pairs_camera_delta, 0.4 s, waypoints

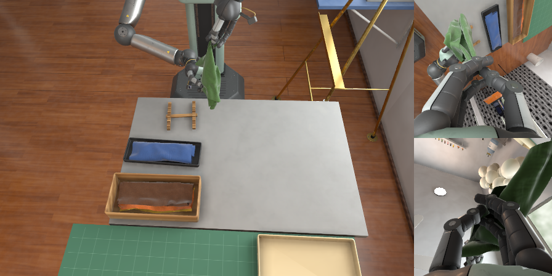R -19 -210 1211, 28 65 -71, 87 14 47, 0, tips 0 -4 144, 23 -5 143, 0 11 149, -23 -7 143. L 27 -329 1029, -38 70 60, -44 43 -79, 0, tips 0 3 143, 23 8 143, 0 -9 150, -23 7 143. Base. Camera 1870, -4 -54 -84

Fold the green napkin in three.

R: position x=-11 y=-13 z=-7 rotation rx=+7.5 ry=-7.8 rz=+0.7 thumb thumb_x=+0 thumb_y=+14 thumb_z=-8 index index_x=+0 index_y=+0 index_z=+0 middle middle_x=+0 middle_y=-16 middle_z=-7 ring ring_x=+0 ring_y=+0 ring_z=+0 | L: position x=+23 y=-2 z=+4 rotation rx=+0.8 ry=-2.2 rz=-1.9 thumb thumb_x=+0 thumb_y=-12 thumb_z=-6 index index_x=+0 index_y=+0 index_z=+0 middle middle_x=+0 middle_y=+17 middle_z=-7 ring ring_x=+0 ring_y=+0 ring_z=+0 | base forward=+0 left=+0 turn_left=+0.0
